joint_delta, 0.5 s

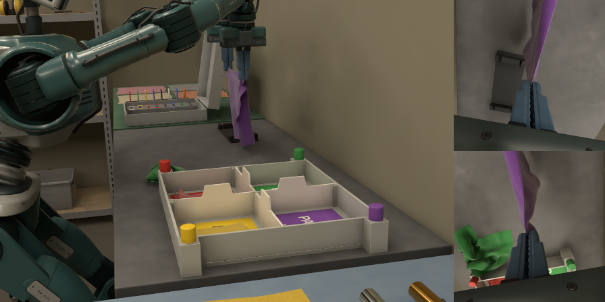R joints 110 4 -88 56 105 -103 -37, 529 -7 236, 0 2 -100, 100 2 0, 2. L joints 112 33 -91 73 105 -106 -49, 529 207 237, 0 0 -100, -100 0 0, 2. Torso joints 305. Base. Camera 232 -1376 401, 17 95 -25, 98 -19 -4

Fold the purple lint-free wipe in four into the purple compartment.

R483513496534490514517501 L484514498532491516515501
